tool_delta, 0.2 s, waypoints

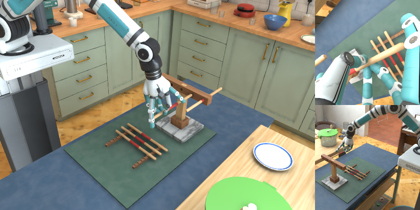R 47 612 838, 25 96 -9, -71 24 66, 9, tips 0 -12 146, 89 -29 145, 7 11 146, -7 11 145, -94 -30 143. Base. Camera 857, 3 57 82, 100 -5 0

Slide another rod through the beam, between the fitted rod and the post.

R491500501499501500491t500515491i501500500m495487492r504488493l500500500 B500500500
